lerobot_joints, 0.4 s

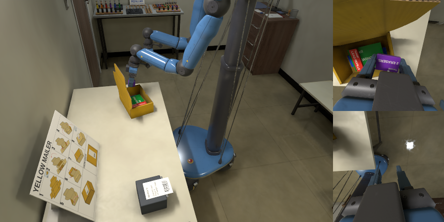R joints 7 -3 108 0 -105 -24, 411 -257 127, 0 0 -100, 29 -96 0, 44. L joints -29 14 87 -7 -89 32, 518 3 129, 24 1 -97, 6 -100 0, 65. Torso joints 803. Base. Camera 312 1232 929, -2 -76 -65, -100 1 2
{"right_j1.pos": 7.4, "right_j2.pos": -2.9, "right_j3.pos": 108.1, "right_j4.pos": 0.1, "right_j5.pos": -105.3, "right_j6.pos": -24.4, "right_grip.pos": 47, "left_j1.pos": -29.3, "left_j2.pos": 13.8, "left_j3.pos": 86.7, "left_j4.pos": -7.3, "left_j5.pos": -88.8, "left_j6.pos": 32.4, "left_grip.pos": 69, "t1.pos": 802.8, "forward.pos": 0.0, "left.pos": 0.0, "turn_left.pos": 0.0}

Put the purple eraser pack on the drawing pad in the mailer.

{"right_j1.pos": 7.2, "right_j2.pos": -2.9, "right_j3.pos": 108.1, "right_j4.pos": 0.1, "right_j5.pos": -105.4, "right_j6.pos": -24.2, "right_grip.pos": 47, "left_j1.pos": -29.1, "left_j2.pos": 13.7, "left_j3.pos": 86.8, "left_j4.pos": -7.2, "left_j5.pos": -88.8, "left_j6.pos": 32.2, "left_grip.pos": 67, "t1.pos": 802.8, "forward.pos": -9.5, "left.pos": -84.8, "turn_left.pos": 12.9}
